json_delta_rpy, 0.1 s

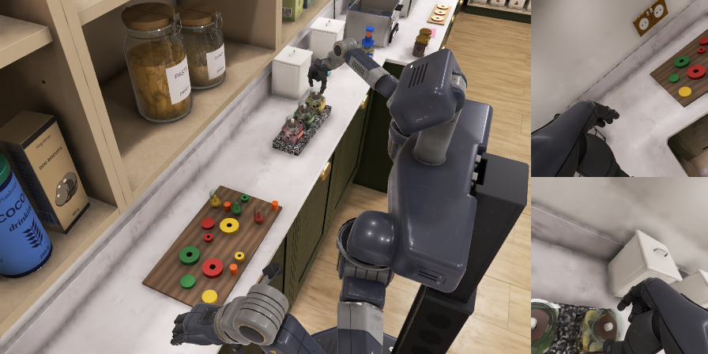R 515 -683 141, 0 0 -100, 88 -48 0, 30, tips 15 16 125, 15 77 126, 6 44 74, -10 40 66, -21 39 59. L 299 456 259, 0 0 -100, -100 0 0, 96, tips 15 12 123, 21 -106 124, 4 -106 125, -13 -107 122, -28 -104 102. Base. Camera 37 760 1047, 32 -66 -68, -90 -44 0

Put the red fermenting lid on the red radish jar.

{"right": {"position": {"x": -0.1, "y": 0.0, "z": 2.6}, "grip": 0.38, "thumb": {"thumb_x": 0.0, "thumb_y": -2.5, "thumb_z": 0.0}, "index": {"index_x": 0.0, "index_y": 2.5, "index_z": 0.0}}}
